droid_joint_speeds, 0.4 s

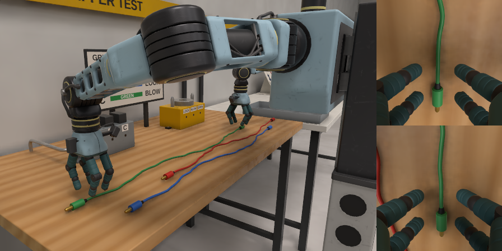R joints 104 74 -124 118 84 -71 44, 396 -314 45, 0 0 -100, 100 -1 0, 35, tips 19 -24 132, 19 27 132, -19 27 132, -19 -27 132. L joints 90 88 -107 101 87 -74 13, 399 472 44, 0 0 -100, -100 -1 0, 35, tips 19 24 132, 19 -27 132, -19 -27 132, -19 27 132. Torso joints 722. Base. Camera -142 835 342, 56 -79 -25, -81 -58 0

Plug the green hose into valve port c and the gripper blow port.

[-0.03, -0.03, -0.01, -0.01, -0.02, 0.03, 0.02, 0.84, 0.000, 0.011, -0.002, 0.000, -0.016, -0.004, 0.000, -0.016, -0.004, 0.000, 0.016, -0.004, -0.02, -0.03, -0.01, -0.03, 0.00, 0.03, 0.00, 0.84, 0.000, -0.011, -0.002, 0.000, 0.016, -0.004, 0.000, 0.016, -0.004, 0.000, -0.019, -0.004, 0.000, 0.000, 0.000, 0.000]
